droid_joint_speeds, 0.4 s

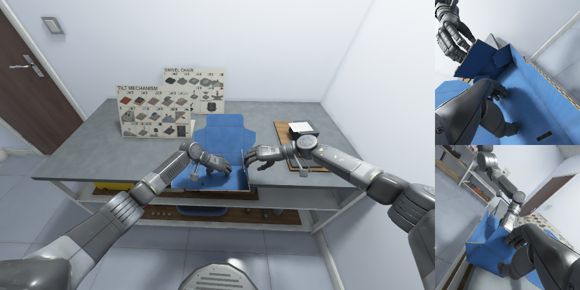R joints 60 41 -78 71 -46 51 90, 507 -124 874, 10 38 -92, 3 92 38, 42, tips 15 18 124, 21 75 126, 4 75 125, -12 76 121, -28 78 109. L joints 41 13 -44 64 64 -62 -67, 523 31 777, 18 0 -98, -5 100 -1, 64, tips 14 -8 124, 19 -86 125, 4 -87 125, -12 -89 121, -27 -89 109. Torso joints 346. Base. Head 4 45. Camera 77 4 1440, 70 5 -72, 6 -100 0

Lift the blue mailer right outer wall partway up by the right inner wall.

[0.14, -0.14, -0.20, 0.08, -0.24, -0.20, 0.31, 0.55, 0.000, 0.000, 0.000, 0.000, 0.000, 0.000, 0.000, 0.000, 0.000, 0.000, 0.000, 0.000, 0.000, 0.000, 0.000, 0.00, 0.00, 0.00, 0.00, 0.00, 0.00, 0.00, 0.32, 0.000, 0.000, 0.000, 0.000, 0.000, 0.000, 0.000, 0.000, 0.000, 0.000, 0.000, 0.000, 0.000, 0.000, 0.000, 0.000, 0.000, 0.000, 0.000, 0.00, 0.00]
